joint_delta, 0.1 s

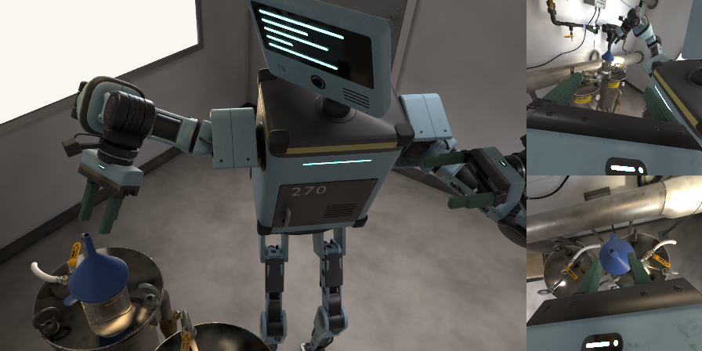R joints 54 111 -2 121 -88 98 65, 335 -525 285, 39 -39 -84, -69 -73 2, 47. L joints 80 38 -16 115 -56 72 -18, 376 120 357, -8 -99 -15, -100 8 0, 110. Torso joints 471. Camera 952 -318 854, -78 13 -61, 14 99 3

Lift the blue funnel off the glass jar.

R501495491502493496502496
